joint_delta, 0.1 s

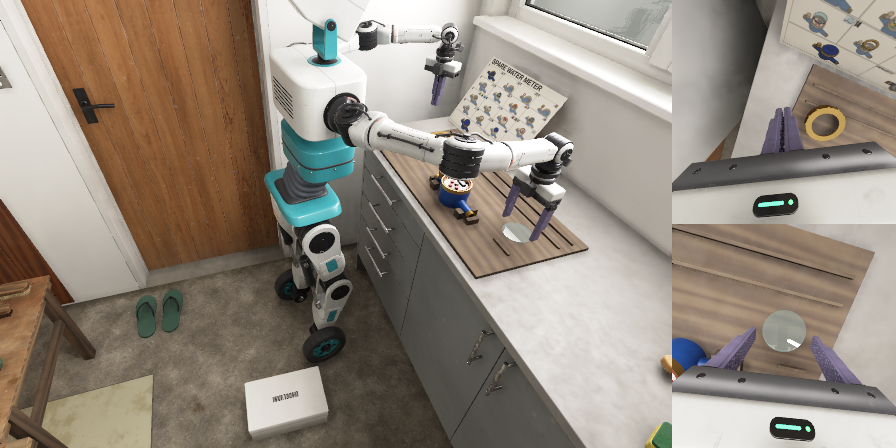R joints 114 71 -124 75 -80 81 4, 458 -540 961, 0 0 -100, -5 -100 0, 102. L joints 100 8 -96 43 -80 94 -122, 610 107 1039, 0 0 -100, 38 -93 -1, 3. Torso joints 400. Base. Camera -406 -1061 1719, 33 66 -67, 90 -43 2

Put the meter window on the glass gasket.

R473497506495500478499500 L501500500500500501500503 T499 B500500500
